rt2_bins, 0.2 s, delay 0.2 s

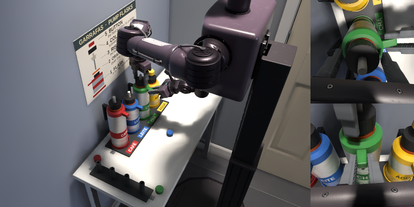R 420 -98 206, 87 2 -49, 3 -100 0, 17. L 482 -98 256, 0 0 -100, -96 29 0, 66. Base. Camera -117 863 1111, 35 -65 -67, -88 -47 0

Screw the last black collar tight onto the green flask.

0 128 128 128 128 128 128 255 128 128 128 128 128 128 154 128 128 128
